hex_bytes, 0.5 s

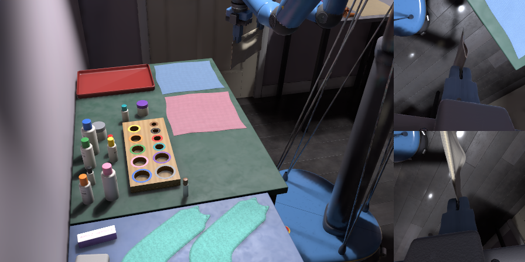R 284 621 1608, 0 100 0, -80 0 60, 2. L 169 619 1459, 0 100 0, -80 0 60, 2. Base. Camera 1565, 0 60 80, 100 -1 0

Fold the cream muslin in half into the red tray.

800800800800800800FFF8047FE802800800800FE680080C7FF
